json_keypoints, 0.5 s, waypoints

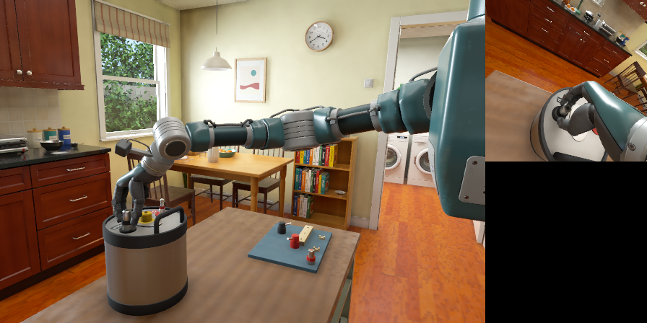R 693 44 1040, 1 14 -99, 99 -14 -1, 24, tips 15 28 124, 25 67 126, 6 66 126, -9 40 58, -22 40 52. Base. Camera 146 522 1310, 46 -87 -19, -88 -47 2
{"arm": {"points": [691.1, 26.5, 1158.6, 671.2, 46.8, 1040.0, 714.4, 40.7, 1039.7], "thumb": [14.9, 28.0, 124.5], "index": [25.0, 67.3, 125.8], "middle": [6.4, 66.1, 125.7], "ring": [-9.0, 40.3, 57.9], "little": [-21.8, 40.5, 52.2]}, "base": [0.0, 0.0, 0.000]}

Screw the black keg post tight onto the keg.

{"arm": {"points": [704.5, 28.9, 1158.0, 675.8, 28.6, 1039.1, 713.3, 57.9, 1039.5], "thumb": [15.0, 25.4, 124.4], "index": [24.0, 68.2, 125.8], "middle": [6.3, 67.6, 125.7], "ring": [-10.2, 40.0, 62.8], "little": [-20.6, 39.5, 57.4]}}
